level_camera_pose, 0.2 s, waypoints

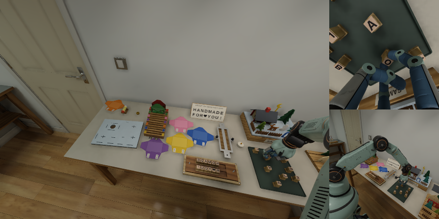R 603 697 319, 0 100 0, -18 0 98, 26, tips 0 29 102, 16 8 148, -15 8 148. Base. Head 11 44. Camera 737, 0 70 71, 100 0 0
R651674330500600500482500598026t500500500i500500500m500500500 B500500500 E500500

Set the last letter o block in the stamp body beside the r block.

R651674330500600500482500598011i493499497m507500498
